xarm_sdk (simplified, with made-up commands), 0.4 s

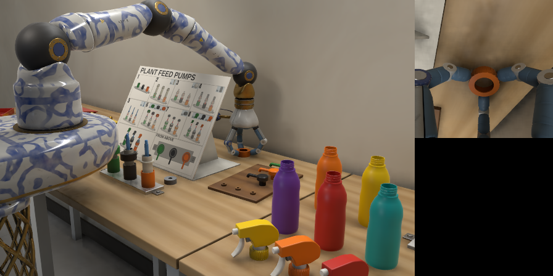R 650 -57 6, 0 1 -100, 99 -10 0, 43, tips 0 -29 132, 25 15 132, -26 15 133. Base. Camera -373 -953 435, 67 69 -27, 72 -70 -1
arm.set_servo_cartesian([650.3, -57.4, 6.0, -180.0, -0.5, 84.1])
arm.set_gripper_position(258)
arm.move_thumb(0.0, -29.2, 132.3)
arm.move_index(25.5, 15.1, 132.3)
arm.move_middle(-26.0, 14.9, 132.5)
base.move(0.0, 0.0, 0.0)

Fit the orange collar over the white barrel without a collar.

arm.set_gripper_position(233)
arm.move_thumb(0.0, -27.2, 132.3)
arm.move_index(24.1, 14.0, 132.1)
arm.move_middle(-24.2, 13.6, 132.4)
base.move(-0.1, 0.0, 0.0)
